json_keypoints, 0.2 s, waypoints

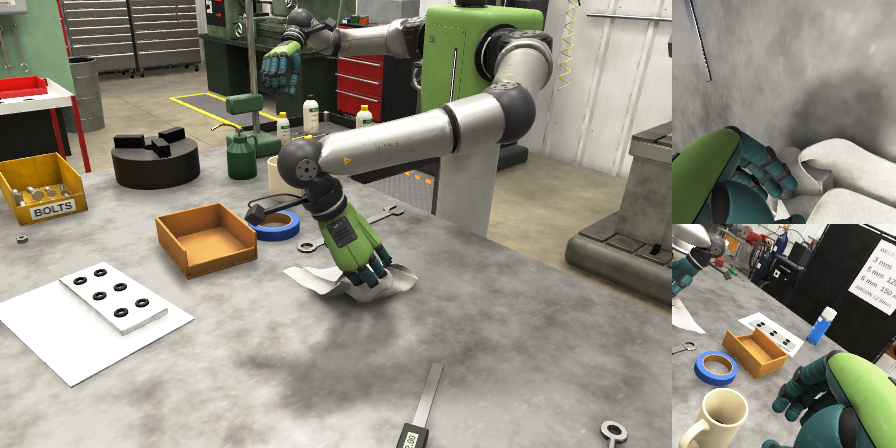R 477 -119 1136, 8 37 -93, 70 64 32, 25, tips 15 27 124, 21 66 125, 4 67 126, -13 67 121, -28 70 110. L 510 462 952, -48 -51 -71, 15 -85 51, 22, tips 15 -28 124, 21 -64 127, 4 -67 125, -13 -70 123, -29 -69 110. Camera 799 1168 1398, -30 -85 -43, -94 33 1
{"right": {"points": [466.8, -162.8, 1246.9, 461.4, -133.1, 1128.6, 492.5, -104.5, 1142.8], "thumb": [15.2, 27.0, 124.1], "index": [21.0, 66.3, 125.1], "middle": [4.1, 66.9, 125.6], "ring": [-12.5, 67.0, 121.5], "little": [-27.6, 69.5, 109.6]}, "left": {"points": [568.0, 523.1, 1037.4, 513.3, 443.8, 962.8, 506.9, 479.6, 941.4], "thumb": [15.0, -28.3, 124.2], "index": [21.0, -64.4, 126.8], "middle": [3.8, -66.5, 124.7], "ring": [-13.3, -69.7, 123.4], "little": [-29.2, -68.9, 110.4]}}

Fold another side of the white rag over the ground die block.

{"right": {"points": [466.8, -162.9, 1246.9, 461.3, -133.1, 1128.6, 492.5, -104.6, 1142.7], "thumb": [15.2, 27.0, 124.2], "middle": [4.0, 66.7, 126.4], "ring": [-12.5, 66.9, 121.3], "little": [-27.6, 69.7, 109.6]}, "left": {"points": [568.0, 523.1, 1037.4, 514.7, 436.1, 967.4, 505.6, 487.3, 936.8], "thumb": [14.7, -18.5, 124.5], "index": [21.0, -75.5, 124.8], "middle": [3.9, -75.2, 125.5], "ring": [-12.3, -74.8, 121.6], "little": [-27.2, -76.9, 109.4]}}
